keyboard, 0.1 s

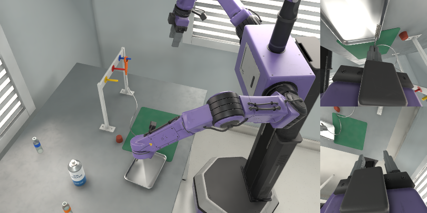R 65 768 1103, -20 98 -3, -14 0 99, 56. L -54 1057 752, 0 82 57, -84 -31 45, 3. Base. Camera 1131, 1 73 68, 100 -1 0

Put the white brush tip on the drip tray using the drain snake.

L> d1 s1 i1 q3 j1 x2
